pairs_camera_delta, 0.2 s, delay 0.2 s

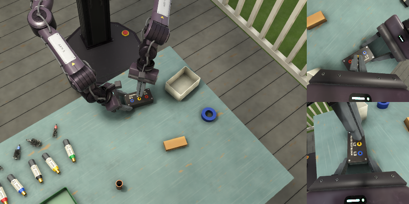R -113 -2 1519, 59 17 79, 34 83 -44, 60. L -55 -38 1481, -17 77 62, -96 -28 7, 3. Camera 2116, 7 -49 -87

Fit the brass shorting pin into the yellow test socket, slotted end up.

R: position x=+0 y=-1 z=+0 rotation rx=+0.3 ry=+0.0 rz=-0.3 grip=-10 | L: position x=+0 y=+1 z=+2 grip=-3
